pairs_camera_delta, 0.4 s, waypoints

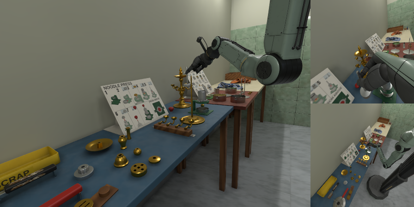R 207 -201 1024, -66 60 44, 37 -25 89, 0, tips 20 44 149, 21 69 151, 8 53 78, -14 51 69. Base. Camera 357, -8 -97 -23

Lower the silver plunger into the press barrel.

position x=+118 y=+9 z=+76 rotation rx=+0.3 ry=+2.2 rz=+0.6 grip=+1 thumb thumb_x=+2 thumb_y=+7 thumb_z=-2 index index_x=+1 index_y=-7 index_z=-2 middle middle_x=+0 middle_y=+0 middle_z=+0 ring ring_x=+0 ring_y=+0 ring_z=+0
